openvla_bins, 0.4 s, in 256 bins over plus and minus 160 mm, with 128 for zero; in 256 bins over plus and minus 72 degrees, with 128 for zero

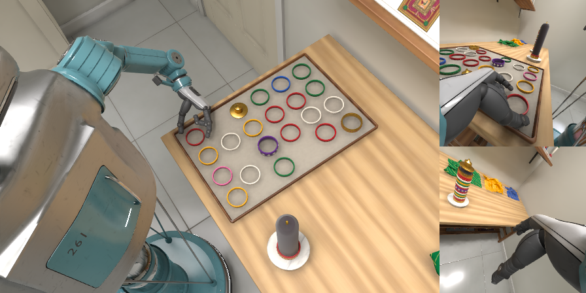R 29 568 627, 15 46 87, 96 14 -24, 96, tips 15 -12 123, 21 106 124, 4 106 125. L -77 -45 1287, -11 98 20, -96 -15 25, 47, tips 15 -4 124, 15 -89 125, 6 -44 74. Base. Camera 1119, -15 -46 -87

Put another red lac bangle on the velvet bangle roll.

128 128 128 128 128 128 255 128 128 128 128 128 128 128 128 128 129 132 135 128 128 128 126 128 128 128 128 128 128 128 128 128 128 128 128
